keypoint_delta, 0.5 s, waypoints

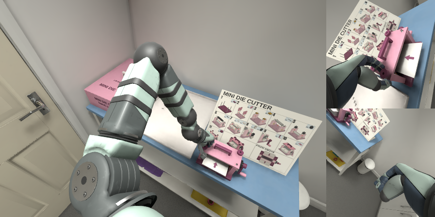R 515 513 -217, 0 100 -1, 55 1 83, 0, tips 18 37 68, 15 38 104, 5 37 62, -9 34 56. L 191 632 363, 0 100 0, -87 0 -50, 34, tips 12 -16 105, 20 -62 105, 6 -63 105, -9 -34 55. Base. Head 54 46. Camera 756, 0 72 70, 100 0 0

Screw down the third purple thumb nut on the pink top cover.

R500500500t501500500i499501500m500500500r500500500 L501500501522500489476500510t500495500i499504500m500505500r500500500 B500500500 E500500
